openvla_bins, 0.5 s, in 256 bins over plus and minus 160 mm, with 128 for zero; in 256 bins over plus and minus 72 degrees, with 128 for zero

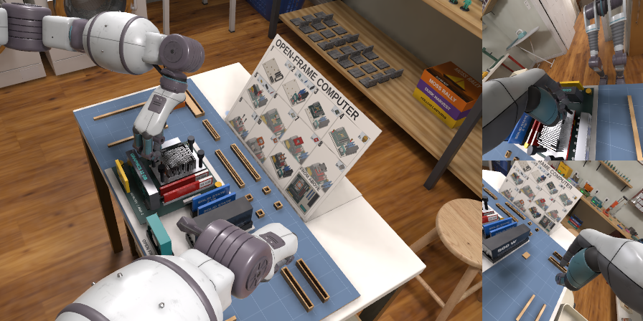R 40 208 817, -8 66 75, 73 -47 49, 8, tips 21 38 153, 23 79 155, 8 55 93. L -219 -29 1104, -8 66 75, 41 -66 63, 1, tips 18 -49 151, 35 -75 155, 8 -66 152. Camera 926, 8 -66 -75

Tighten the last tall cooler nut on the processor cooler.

128 128 128 128 128 128 18 128 128 128 128 128 128 128 128 128 126 128 127 128 128 128 21 127 138 130 129 118 130 127 121 129
